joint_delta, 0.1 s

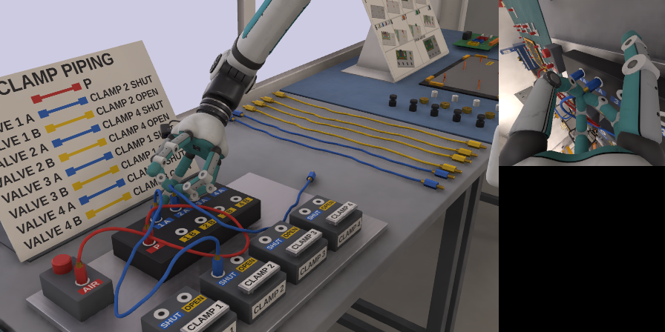R joints -8 64 78 63 62 110, 634 280 86, -13 78 -62, -86 -40 -31, 1, tips 0 -10 133, 90 -29 145, 5 8 132, -4 4 131, -89 -29 145. Torso joints 801. Base. Camera -2 843 558, 57 -69 -45, -77 -64 -1

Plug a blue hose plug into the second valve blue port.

R500499501500500500499t500503495i511497493m499498497r501500497l490497495 B500500500
